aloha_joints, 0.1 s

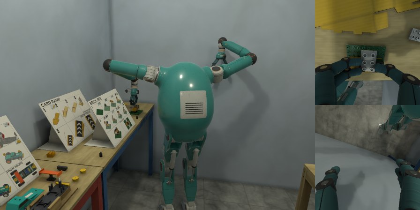R joints -52 108 98 107 -61 113 123, 293 -414 380, 0 1 -100, 0 100 1, 126, tips 0 -75 146, 12 74 147, -12 74 147. L joints 85 90 -90 125 -94 67 28, 365 328 69, 0 1 -100, 90 -43 0, 25, tips 0 23 130, 12 -19 131, -12 -19 131. Torso joints 466. Base. Camera -1527 498 568, 95 -19 -26, -19 -98 2
[1.488, 1.573, -1.563, 2.178, -1.636, 1.164, 0.493, 0.20, 0.000, 0.023, 0.130, 0.012, -0.019, 0.131, -0.012, -0.019, 0.131, -0.914, 1.887, 1.714, 1.873, -1.066, 1.978, 2.153, 1.00, 0.000, -0.075, 0.146, 0.012, 0.074, 0.147, -0.012, 0.074, 0.147, 0.466, 0.000, 0.000, 0.000]

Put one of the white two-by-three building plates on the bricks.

[1.480, 1.577, -1.565, 2.189, -1.640, 1.162, 0.498, 0.08, 0.000, 0.018, 0.127, 0.012, -0.014, 0.128, -0.012, -0.015, 0.129, -0.914, 1.887, 1.714, 1.874, -1.067, 1.977, 2.153, 1.00, 0.000, -0.075, 0.146, 0.012, 0.074, 0.147, -0.012, 0.074, 0.147, 0.466, 0.000, 0.000, 0.000]
